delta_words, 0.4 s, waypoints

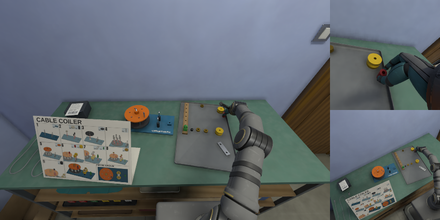R 402 646 665, -25 94 24, 69 0 72, 6, tips 13 26 104, 13 53 105, 5 36 60. Base. Camera 676, 0 68 74, 100 0 0

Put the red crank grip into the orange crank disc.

R left 40 up 39 away 1 ccw 4 close 6t501510497i501492498m500500497 B500500500
